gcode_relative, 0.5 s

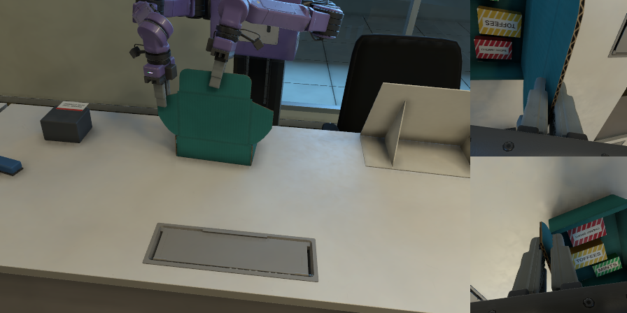R 647 -161 926, -3 4 -100, -99 15 3, 12. L 639 -7 1001, 30 -16 -94, 95 6 29, 10. Base. Camera 1714 274 1483, -82 -16 -55, -22 97 4

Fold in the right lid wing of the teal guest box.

T1 G91 G1 X0.2 Y0.9 Z0.8
T2 G91 G1 X-0.4 Y-0.2 Z0.2 A0.0 B-0.1 C-0.1 S13.0
